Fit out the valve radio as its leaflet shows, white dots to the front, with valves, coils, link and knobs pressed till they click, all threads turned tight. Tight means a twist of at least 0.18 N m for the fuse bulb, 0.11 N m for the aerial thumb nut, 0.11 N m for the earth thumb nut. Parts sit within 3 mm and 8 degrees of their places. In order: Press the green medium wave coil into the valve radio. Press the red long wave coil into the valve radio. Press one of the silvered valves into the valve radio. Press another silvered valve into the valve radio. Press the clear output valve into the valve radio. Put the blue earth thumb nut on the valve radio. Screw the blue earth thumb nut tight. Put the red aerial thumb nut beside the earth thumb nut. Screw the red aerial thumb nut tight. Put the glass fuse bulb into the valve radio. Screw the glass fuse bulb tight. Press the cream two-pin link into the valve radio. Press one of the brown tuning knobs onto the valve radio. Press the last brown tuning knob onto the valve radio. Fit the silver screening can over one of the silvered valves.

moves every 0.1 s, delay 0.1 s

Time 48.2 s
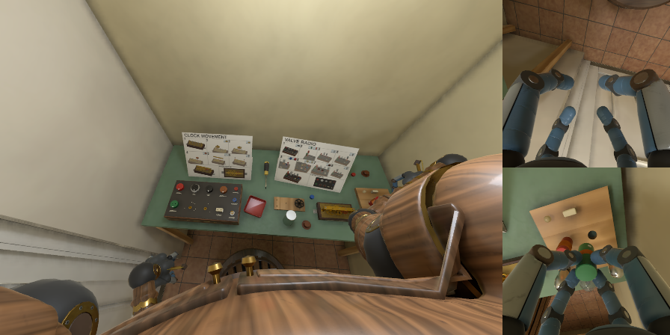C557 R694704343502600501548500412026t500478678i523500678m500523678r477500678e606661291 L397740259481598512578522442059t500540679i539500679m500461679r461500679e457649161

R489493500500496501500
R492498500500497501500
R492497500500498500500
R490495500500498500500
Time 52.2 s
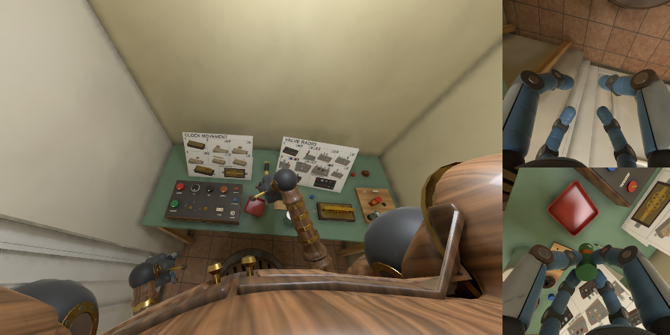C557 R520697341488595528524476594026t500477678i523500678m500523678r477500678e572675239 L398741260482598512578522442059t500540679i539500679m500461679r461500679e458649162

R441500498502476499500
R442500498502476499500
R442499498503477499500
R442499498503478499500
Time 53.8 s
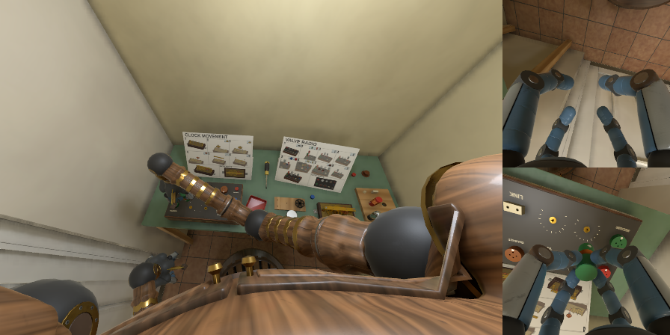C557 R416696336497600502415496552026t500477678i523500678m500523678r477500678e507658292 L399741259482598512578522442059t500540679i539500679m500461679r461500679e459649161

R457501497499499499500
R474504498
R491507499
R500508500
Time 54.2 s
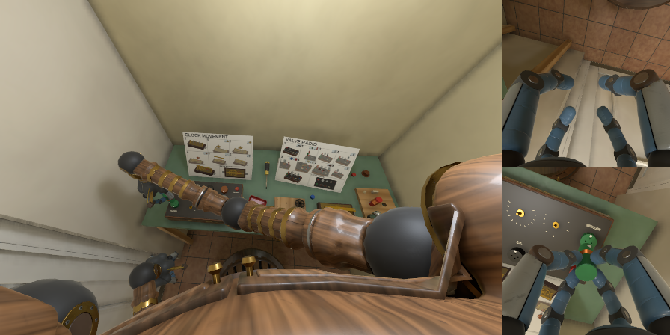C557 R397697335502600500413502549026t500477678i523500678m500523678r477500678e491644296 L399741259482598512578522442059t500540679i539500679m500461679r461500679e460649161

R502505501
R502503500i479498489r523502487
hold
hold
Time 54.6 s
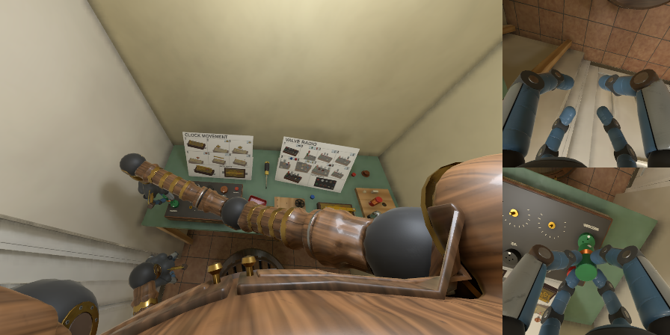C557 R396700335500600500413500550026t500478678i523500678m500523678r477500678e491644296 L399740259482598512578522442059t500540679i539500679m500461679r461500679e459649161

hold
hold
hold
hold
R503498499
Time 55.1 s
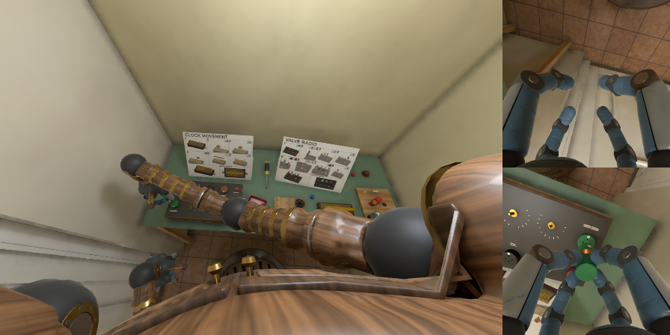C557 R396700335500600500413500550026t500478678i523500678m500523678r477500678e492645296 L399740259482598512578522442059t500540679i539500679m500461679r461500679e459649161

hold
hold
hold
R501506499500498500500
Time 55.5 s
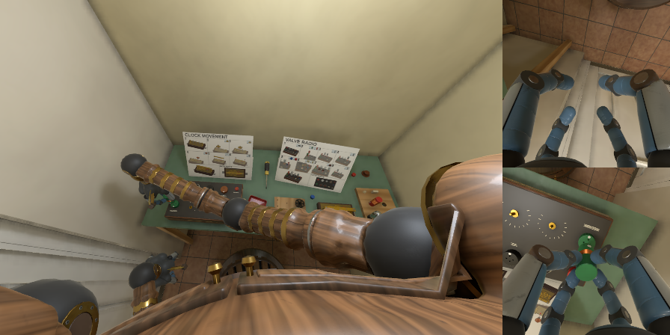C557 R397700335500600500413500550026t500478678i523500678m500523678r477500678e492645296 L399741259482598512578522442059t500540679i539500679m500461679r461500679e459649161

R501512499500496501500
R501512499501497501500
R501507499
R501505499
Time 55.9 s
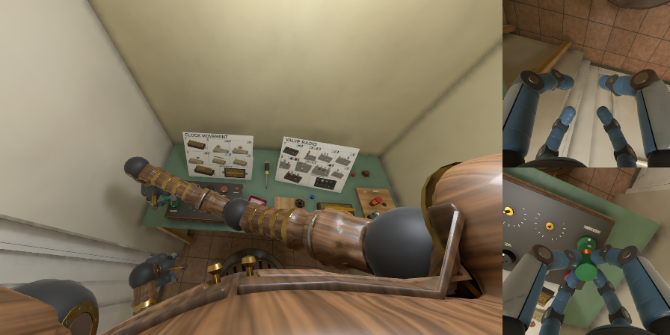C557 R396704335499600500411499546026t500478678i523500678m500523678r477500678e493646296 L399741259482598512578522442059t500540679i539500679m500461679r461500679e459649161

R502506499
R502504499t500514493i478502488m499478488r522498488
hold
Ri478504488r521496488
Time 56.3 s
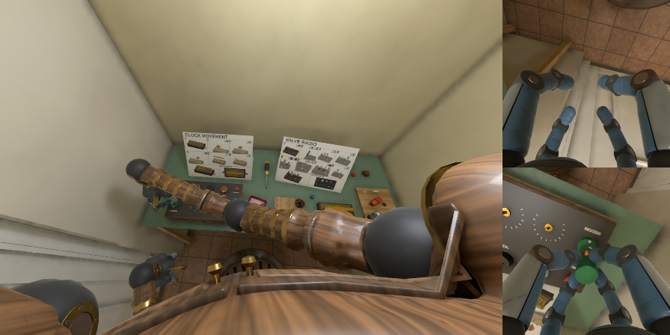C557 R397706335499600501411499546026t500477678i523498678m501523678r478502678e493646295 L399741259482598512578522442059t500540679i539500679m500461679r461500679e459649161

R501499499
hold
hold
Rt500515492i478498488m500479489r521501488
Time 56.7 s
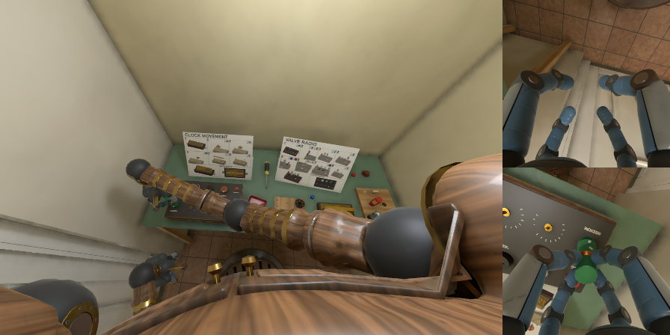C557 R397707335499600501411499546026t500477678i523501678m500523678r478498678e493646295 L399741259482598512578522442059t500540679i539500679m500461679r461500679e459649161

R500499499
hold
hold
hold
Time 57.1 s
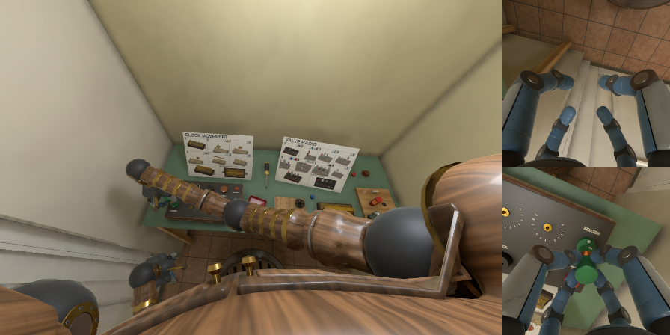C557 R396707335499600501411499546026t500477678i523499678m499523678r478499678e493646295 L399741259482598512578522442059t500540679i539500679m500461679r461500679e459649161

R502504499
R502510499
R502515499
R502518499i478501488m500479488r521501488
R502519499
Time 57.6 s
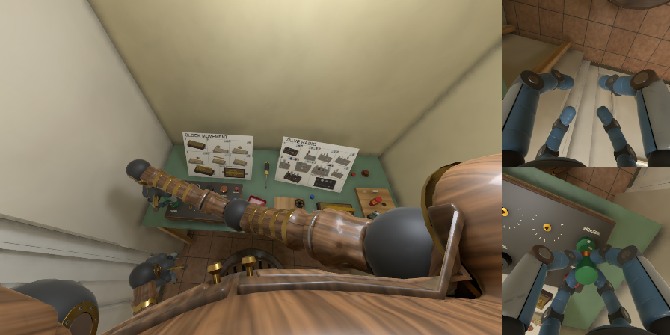C557 R395707336499600501411498546025t500477678i523499678m500522678r478499677e492646296 L398741260482598512578522442059t500540679i539500679m500461679r461500679e458649162

R502518499
R502512499
R502506500
R502504500
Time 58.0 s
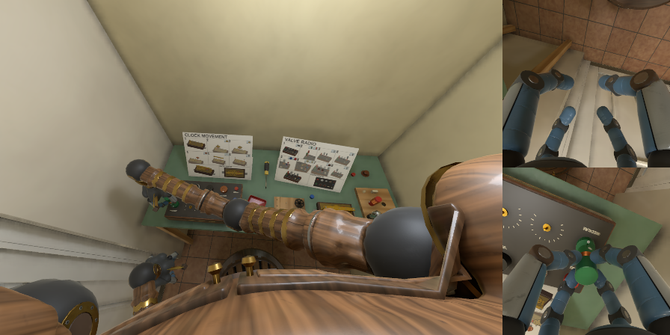C557 R395707336499600501411499546025t500477678i523499678m500522677r478499677e492646296 L398741260482598512578522442059t500540679i539500679m500461679r461500679e458649162

R503502499
hold
hold
hold
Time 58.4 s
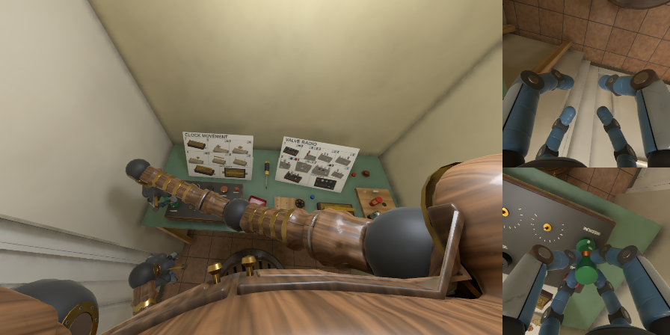C557 R396707335499600501411499546026t500477678i523499678m499522678r478499677e493646296 L399740260482598512578522442059t500540679i539500679m500461679r461500679e459649161

hold
R501501499
hold
R502505499
R502510499
